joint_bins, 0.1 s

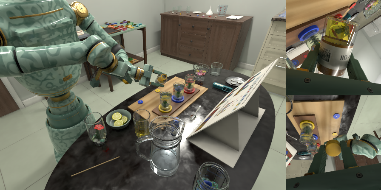R joints 98 26 -92 81 129 -66 -22, 567 -6 967, 3 60 -80, -100 4 0, 29. L joints 43 24 -54 92 -1 -95 -120, 634 232 852, 83 44 -33, -7 68 73, 51. Torso joints 282. Base. Camera 931 -473 1300, -42 70 -58, 87 49 -5

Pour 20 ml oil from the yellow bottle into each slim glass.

130 121 130 119 140 105 115 0 125 131 128 133 124 137 137 105 128 128 128 128
